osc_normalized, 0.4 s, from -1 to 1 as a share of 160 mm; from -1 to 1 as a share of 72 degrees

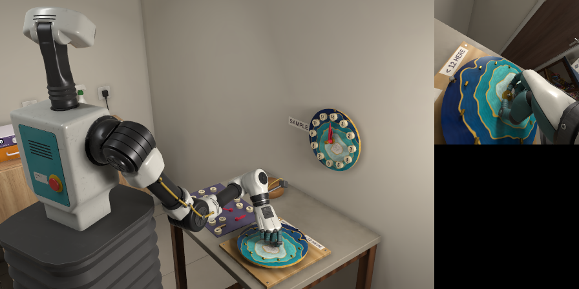R 437 -367 835, 0 0 -100, -61 -79 0, 10, tips 18 29 107, 18 64 108, 7 45 62, -10 43 56, -22 42 51. Base. Camera -628 -844 1729, 77 49 -41, 53 -85 -4

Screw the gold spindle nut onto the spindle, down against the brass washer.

[-0.001, -0.004, 0.009, 0.000, 0.002, 0.059, 0.73, 0.002, -0.037, 0.013, -0.006, 0.056, 0.017, 0.000, 0.000, 0.000, 0.000, 0.000, 0.000, 0.000, 0.000, 0.000, 0.000, 0.000, 0.000]
